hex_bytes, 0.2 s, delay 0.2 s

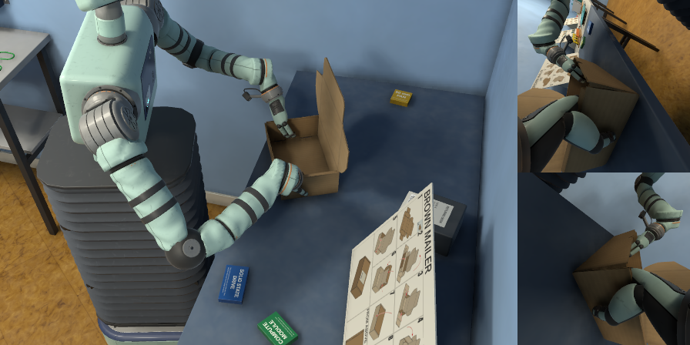R 70 1152 1090, 47 88 6, -12 -1 99, 4, tips 11 29 104, 18 46 104, 3 47 104. L 43 1147 1321, 45 89 7, -15 0 99, 3, tips 14 -30 103, 18 -46 104, 4 -46 103. Base. Camera 1173, -3 70 71, 100 4 0

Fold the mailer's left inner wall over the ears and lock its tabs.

8038007FD800800800FFF8008008008008008008008008008277FD8438147E37F9FFF7F384A82A7FF7BC8257FF7CA823800800800
